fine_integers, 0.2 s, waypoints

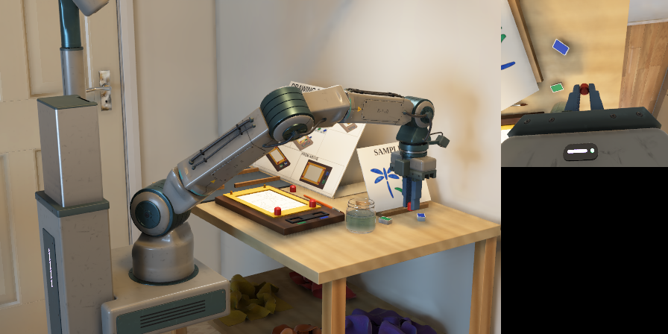R 608 -246 68, 0 0 -100, 0 -100 0, 16. Base. Camera -645 -1563 631, 50 83 -25, 85 -52 -1
60761,-24622,6779,31415,61,31,1642,0,0,0

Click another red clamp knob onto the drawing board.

58517,-21012,9883,31461,19,151,0,1,0,5
